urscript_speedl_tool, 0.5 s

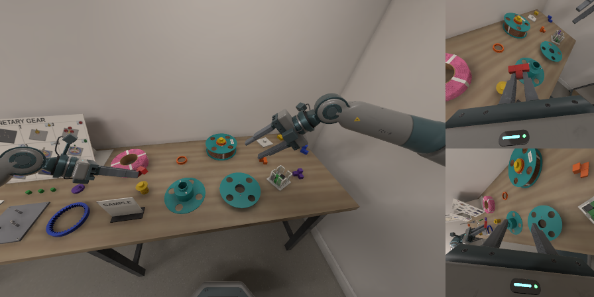R 122 375 422, -67 73 17, 68 69 -25, 66. L -341 449 361, 66 65 37, 72 -42 -55, 19. Base. Head 0 41. Camera 607, 0 66 75, 100 0 0

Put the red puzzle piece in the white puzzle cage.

speedl(in_tool([-0.027, -0.046, 0.059, 0.06, -0.14, 0.30]), a=5) # right
rq_move(124) # right
speedl(in_tool([0.079, 0.173, 0.174, -0.13, -0.07, -0.48]), a=5) # left
rq_move(226) # left
set_base([0.000, 0.000, 0.000])
set_head([0.00, 0.00])
